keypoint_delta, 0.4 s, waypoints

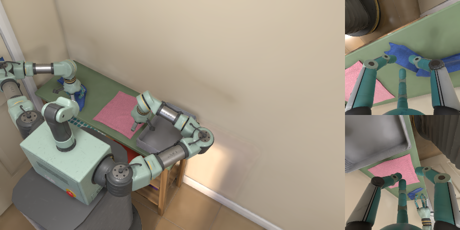R -86 1222 885, -20 95 24, -97 -17 -15, 24, tips 0 -10 147, 34 20 147, -9 5 146. L -446 1328 1104, 0 100 2, -92 -1 40, 32, tips 0 24 147, 21 -12 147, -21 -12 147. Base. Camera 1388, 6 79 61, 100 -7 0

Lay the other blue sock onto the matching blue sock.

R500500500495499499504501501t500500500i500500500m500500500 L505502479504500496495499496t500500500i499501501m500500500 B500500500
